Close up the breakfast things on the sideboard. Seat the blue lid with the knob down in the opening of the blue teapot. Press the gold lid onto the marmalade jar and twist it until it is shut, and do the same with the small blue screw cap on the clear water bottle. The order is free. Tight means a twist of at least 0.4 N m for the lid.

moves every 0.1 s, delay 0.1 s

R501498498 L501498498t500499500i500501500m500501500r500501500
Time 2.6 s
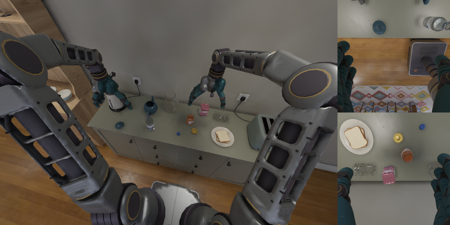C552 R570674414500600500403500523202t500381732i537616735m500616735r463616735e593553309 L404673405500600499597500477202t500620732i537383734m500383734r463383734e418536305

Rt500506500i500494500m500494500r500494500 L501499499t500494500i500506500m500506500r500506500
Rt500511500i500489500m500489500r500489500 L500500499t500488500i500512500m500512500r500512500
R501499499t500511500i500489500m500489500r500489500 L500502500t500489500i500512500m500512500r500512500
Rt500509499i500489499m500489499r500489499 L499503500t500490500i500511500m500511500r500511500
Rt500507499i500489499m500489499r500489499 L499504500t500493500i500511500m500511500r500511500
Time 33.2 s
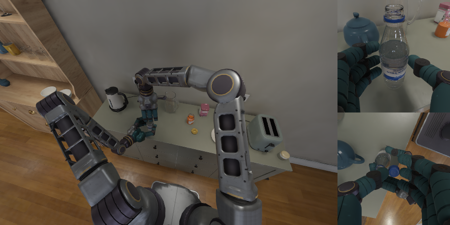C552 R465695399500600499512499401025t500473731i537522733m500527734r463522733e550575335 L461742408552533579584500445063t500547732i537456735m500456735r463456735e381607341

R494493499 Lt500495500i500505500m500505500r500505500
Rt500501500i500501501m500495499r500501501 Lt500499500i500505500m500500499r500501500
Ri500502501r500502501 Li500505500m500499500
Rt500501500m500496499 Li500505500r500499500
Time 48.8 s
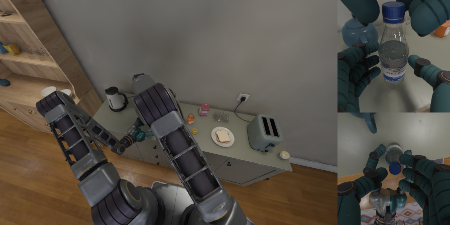C552 R458709407500600500591500459045t500465731i537531734m500538735r463530734e493572313 L462742408553533578583500444078t500555732i537449735m500448735r463448735e381607341

hold
hold
hold
Rr500501500
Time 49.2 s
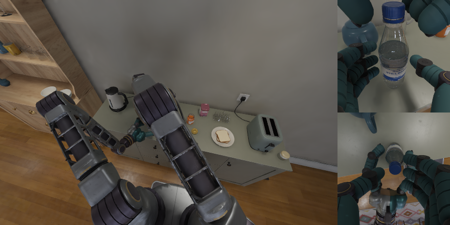C552 R458709407500600500591500459044t500463732i537534735m500535734r463533734e493572313 L462742408553533578583500444080t500556732i537448735m500448735r463448735e381607341

hold
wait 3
R501494499 L499497496
R501487499 L495494490
R504482498500495500500 L489491482
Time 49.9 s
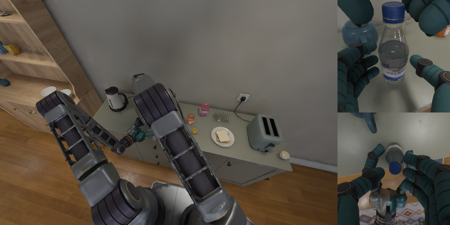C552 R458708407500600500591500459044t500463732i537534735m500535734r463534734e493571312 L461742407553533578583500444080t500556732i537448735m500448735r463448735e380606340

R512482497500486500500 L484488474
R521488497500476500500 L483485466501500500500
R528496497500466500500 L484483458501499499500
R533502497499461500500 L500487458502497498500
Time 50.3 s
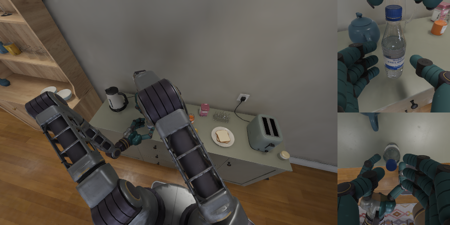C552 R464703407501600500599499484044t500463732i537534735m500535734r463534734e501565312 L455737395552534579583501445080t500556732i537448735m500448735r463448735e375600333

R534503496499459500500 L528496469504495497500
R533503498499460500500 L550505481505494497500
R531503498499463500500 L556507486505493497500e507573527
R529502497499466500500 L552506485505493497500e514574528
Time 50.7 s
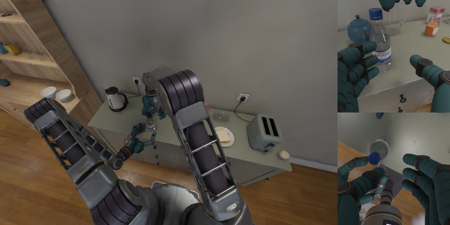C552 R478705407501600501590499544044t500463732i537534735m500535734r463534734e515560316 L466736384546529584588501452080t500556732i537447735m500448735r463448735e373620338

R528502496500467500500e515499507 L550505484505494497500e523572528
R527501496500468500500e527499509 L548505485505495497500e526573523
R526503496500467500500 L545505487504495497500e526570516
R530503498500466500500 L542504488504495498500
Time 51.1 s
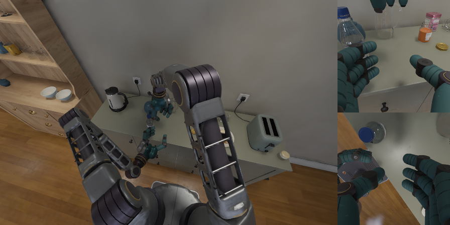C552 R489706406501600502557498582044t500463732i537534735m500535734r463534734e528557318 L486738378538522590592501460080t500556732i537447735m500448735r463448735e384651348

R529506497499466500500 L534503490503496498500e516554501
R528507497499467500500 L523502493502498498500e507537495
R524512496499471499500 L511500495
R520518497500476500500 L504499497501501499500
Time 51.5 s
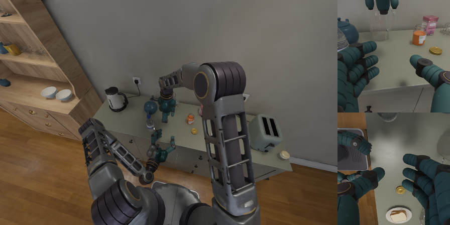C552 R500710405500600502509498600044t500463732i537534735m500535734r463534734e540557322 L497740375533518593594501466080t500556732i537447735m500448735r463448735e388669348

R514520498500484500500
R508516499500492500500
R502509499
R501502498
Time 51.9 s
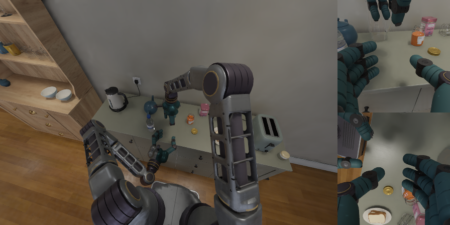C552 R505718405500600501487499599044t500463732i537534735m500535734r463534734e543561325 L498740375534517593594500466080t500556732i537447735m500448735r463448735e388669347

hold
hold
hold
Lt500505501i500490502m500494501r500490502
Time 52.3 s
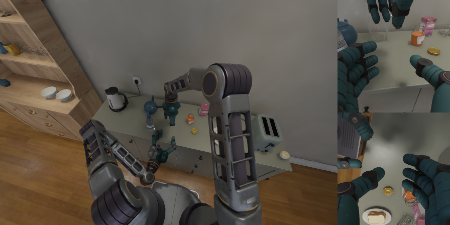C552 R505719405500600502488498599044t500463732i537534735m500535734r463534734e543561325 L498740375534517592594500465080t500556732i537447735m500448735r463448735e388669348

Lt500523505i500462504m500477504r500463503
Lt500546504i500427495m500458503r500427494
Lt500554499i500410477m500453500r500413479
Lt500543495i500437477m500458496r500437478
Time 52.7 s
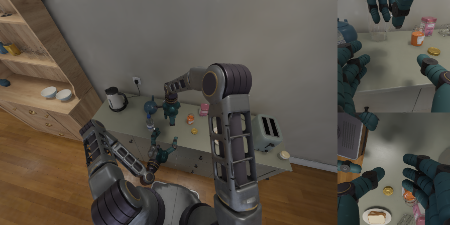C552 R505719405500600502488498599044t500463732i537534735m500535734r463534734e543561325 L498740375534517593594500466156t500594737i537378733m500409739r463380732e388669348

Li500460475m500474496r500466482
Lt500512497i500482486r500482487
Lt500504499i500488490r500486489
Lt500504499
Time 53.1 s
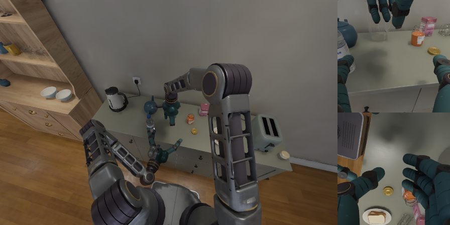C552 R505719405500600502488498599044t500463732i537534735m500535734r463534734e543561325 L498740375534517593594500466202t500618732i537337708m500384735r463341711e388669348

Rt500499500i500502500m500501500r500502500 Lt500499500m500501500
R504499498500496500500t500493500i500508500m500507500r500507500 L502498498t500490500m500506500e497502497
R509501498500489500500t500488500i500513500m500512500r500512500 L503499498t500488500m500511500e493506493
R517504498500481500500t500485500i500515500m500514500r500514500 L503499498t500490499m500511499e491508490
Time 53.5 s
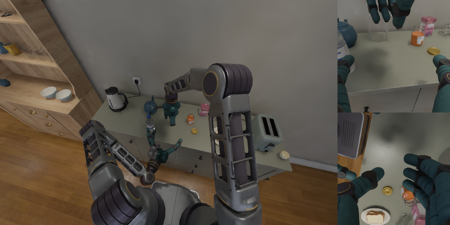C552 R507719405500600502481498598055t500458732i537541735m500541734r463540734e545561325 L499740375534517593594500466192t500610733i537336707m500390735r463336707e387670346

R523506498500473501500m500510500 L504499498t500493499m500510499e492510489
R528508498500466501500r500506500 L505499498501499500500t500494499m500510499e496510494
R531509497500462501500 L506499498t500494500m500512500e501510497
R533510496500460501500 L506498497t500494500m500512500
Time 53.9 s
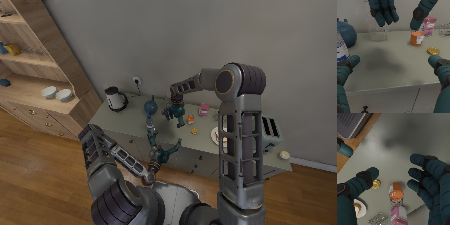C552 R518723405499600502437498578075t500447732i537551735m500550735r463550734e558563327 L500740375533517593594501467170t500602732i537336707m500404734r463336707e386675343

R533510497500459500500 L507499497t500493500m500513500
R533510497500460500500 L508500498501499499500t500492500m500512500e503512498
R533510497500460501500 L507500500t500492500m500512500e500514493
R533510497500461501500 L506500503t500492500m500513500e495511491
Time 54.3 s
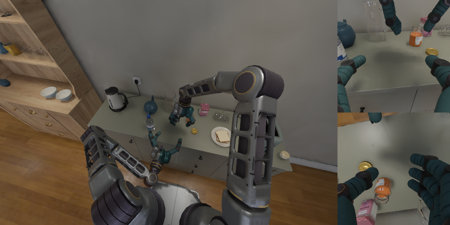C552 R531728404499600500403498526075t500447732i537551735m500550735r463551734e575568329 L502740375531516594595501468146t500594732i537336707m500419734r463336707e387680342

R532509498500462501500 L505499505t500492500m500512500e493506491
R530510497500464500500 L503500506500500500500t500491500m500512500e495503494
R529509497500465500500 L502499506t500490500m500505500
R527508497501467500500 L502499505t500490500m500504500
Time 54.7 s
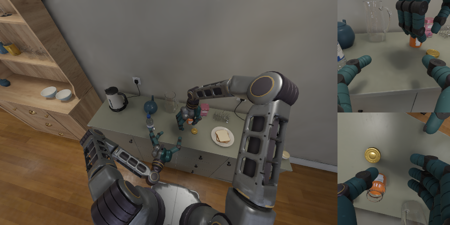C552 R544732403498600499405498470076t500447732i537551735m500550735r463551734e589574329 L504741378531516594595500469124t500585732i537336707m500433734r463336707e385682339

R527508498501469501500 L502499504t500489500
R525508498500470501500 L502499503t500489500
R524508498500472500500 L503499503t500490500
R521512498500475500500 L502499503t500499500i500501501m500507500r500501501
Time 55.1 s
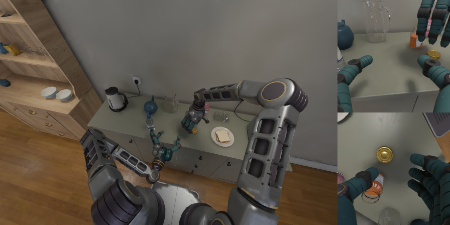C552 R555737403499600498429498430076t500447732i537551735m500550735r463551734e600580328 L504741380531516594595500468111t500573732i537336707m500434734r463336707e385681340

R518518497500479500500 L501499502t500501500i500499500m500501500r500499499
R512520497501486500500 L501499501t500497500
R504517498 Lt500492499i500503503m500508499r500503502
R500508499 L501498500t500500499i500501501m500498500r500501501
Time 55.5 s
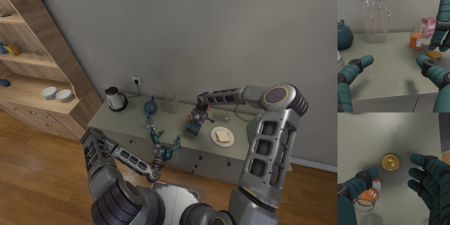C552 R560745402499600498446498416076t500447732i537551735m500550735r463551734e604586329 L504741381531516594595500468105t500570732i537338709m500437734r463337707e385681340

R500502499 Lt500498500i500497497r500499499
Li500497497
Lr500499499
Li500497497
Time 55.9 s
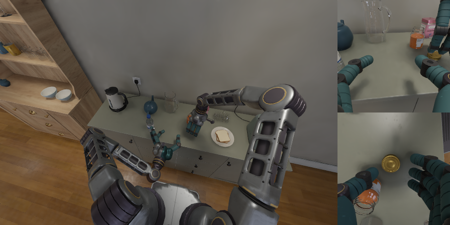C552 R560746403499600499445498416076t500447732i537551735m500550735r463551734e604586330 L505741381531516594595500468105t500568732i537339710m500435734r463336706e385681341

R500499498
hold
Li500495496
hold
L500498499i500497497
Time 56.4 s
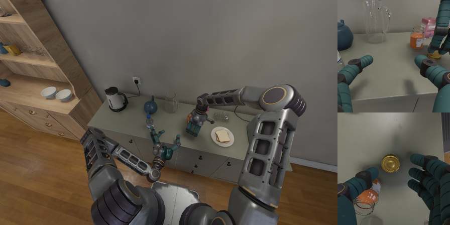C552 R560746402499600499445498416076t500447732i537551735m500550735r463551734e604586330 L505741381531516594595500468105t500568732i537337708m500435734r463336706e385681341

hold
hold
R501504500
R501510500
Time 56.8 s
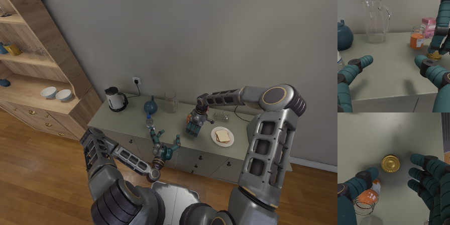C552 R560746403499600499445498416076t500447732i537551735m500550735r463551734e604587330 L505741381531516594595500468105t500568732i537335706m500435734r463336706e385680341

R502515500
R502516501500500500500
R501515500
R500514499
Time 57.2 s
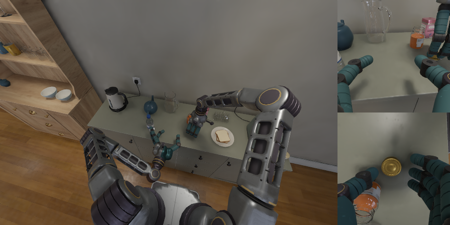C552 R560753403499600497445497416076t500447732i537551735m500550735r463551734e603592333 L505741381531516594595500468105t500568732i537335706m500435734r463336706e385680341

R501511499
R501509499
R501504499
hold
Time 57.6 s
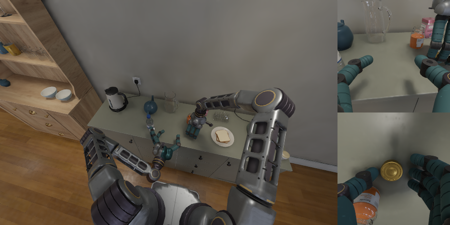C552 R560758403499600498445498416075t500447732i537551735m500550735r463551734e603595334 L505741381531516594595500468105t500568732i537335706m500435734r463336706e385680341

hold
hold
hold
Rt500502500i500497500m500497500r500497500
Rt500508500i500491500m500492500r500492500
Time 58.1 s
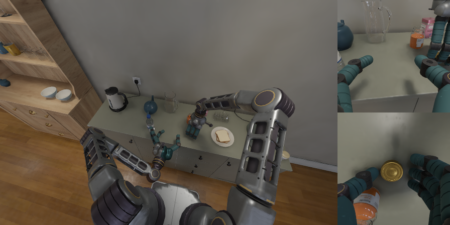C552 R560758403499600498445498416075t500447732i537551735m500550735r463550734e603594334 L505741381531516594595500468105t500568732i537335706m500435734r463336706e385680341

Rt500512500i500488500m500488500r500488500
Rt500512500i500488500m500488500r500488500
R500500498t500512500i500489500m500489500r500489500
Rt500500499i500501500m500500499r500501500
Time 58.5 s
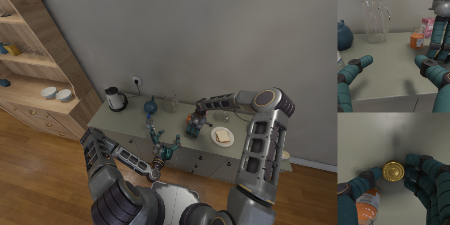C552 R560758403499600499445499416056t500456732i537537735m500540735r463537734e602594334 L505741381531516594595500468105t500568732i537335706m500435734r463336706e385680341

Rt500502499i500502500m500499499r500503500
Rt500504498i500502499m500497498r500503499
Rt500505499
Rt500507499i500497499m500495499r500497499
R500499498r500498500
Rt500506499
Rm500494499r500499500
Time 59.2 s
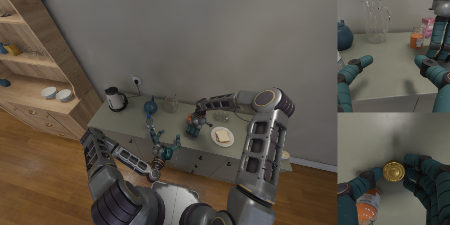C552 R560758403499600498445498416055t500458731i537536734m500541734r463537734e603594334 L505741381531516594595500468105t500568732i537335706m500435734r463336706e385680341

R500498499i500499500m500493499r500499500 Lt500497500m500503500
R500493499 Lt500495500m500505500
R500485500 L502499499
R498474502500498500500 L508499502t500495500m500505500
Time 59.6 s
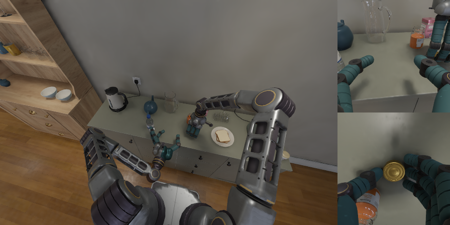C552 R560756403499600498445498416055t500458731i537536734m500541735r463536734e603593333 L505741381531516594595500468098t500565732i537335706m500438734r463336706e385681340

R494467505500494500500 L516500506t500498500i500501501
R489462512500490500500 L526501511t500491499i500507506m500514499r500506505
R484458518500486500500 L536502515t500498500i500501501m500502500r500500501
R481456521500483500500 L544503519t500491499i500505504m500512499r500505504
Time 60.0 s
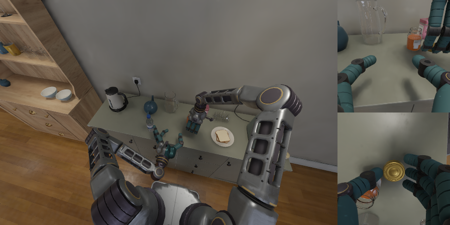C552 R556740408499600499457499410055t500458731i537535734m500541735r463536734e602587331 L515742386531515594595500468083t500559732i537339709m500448734r463339709e393686345

R480455522500483500500 L549504520t500501500i500497497m500495500r500497498
R480455521500483500500 L550503521
R481457520500484500500 L549503521m500493501r500497497
R484463517501486500500 L543503520
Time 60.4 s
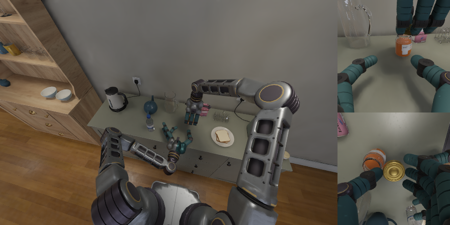C552 R548722417500600499482499402055t500458731i537535734m500541735r463536734e597584331 L535745396530515594595501469087t500559732i537337707m500444734r463336707e411693350

R487470514501489500500 L535502519r500499499
R491478509501492500500 L522501517r500494494
R493485505500495500500 L511500513r500494494
R496493502 L503500507r500495495
